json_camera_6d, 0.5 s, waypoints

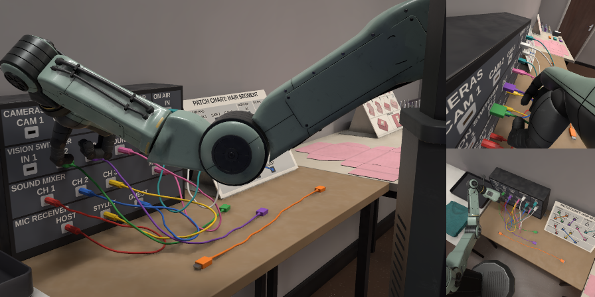R -286 27 927, -26 84 48, 68 -20 71, 15, tips 23 33 129, 23 80 131, 8 52 89, -14 49 80. Base. Camera 1205, 0 -98 -22
{"arm": {"position": [-0.286, 0.027, 0.927], "rotation": [-0.686, -0.511, 0.519, 0.680, -0.195, 0.707], "gripper": 0.015, "thumb": [0.023, 0.033, 0.129], "index": [0.023, 0.080, 0.131], "middle": [0.008, 0.052, 0.089], "ring": [-0.014, 0.049, 0.080]}, "base": [0.000, 0.000, 0.000]}

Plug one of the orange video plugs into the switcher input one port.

{"arm": {"position": [-0.244, 0.032, 0.921], "rotation": [-0.831, -0.485, 0.270, 0.418, -0.225, 0.880], "gripper": 0.015, "thumb": [0.022, 0.032, 0.129], "index": [0.023, 0.080, 0.131], "middle": [0.008, 0.053, 0.089], "ring": [-0.014, 0.048, 0.079]}, "base": [0.000, 0.000, 0.001]}
